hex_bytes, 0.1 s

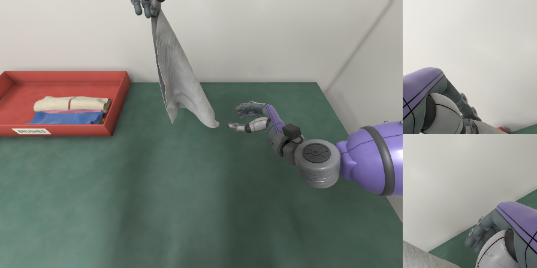R 96 364 320, -80 44 41, 45 -1 89, 46, tips 15 16 125, 21 77 125, 4 78 125, -12 78 122. L -93 135 395, -29 91 29, 32 38 -87, 0, tips 15 -48 123, 22 -54 127, 5 -45 124, -13 -47 121. Base. Head 0 54. Camera 550, 0 81 59, 100 0 0

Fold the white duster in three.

80080080080080080084A800800800800800800800800800800800800800800800800800800FFF800800800800800800800800800800800800800800800800800
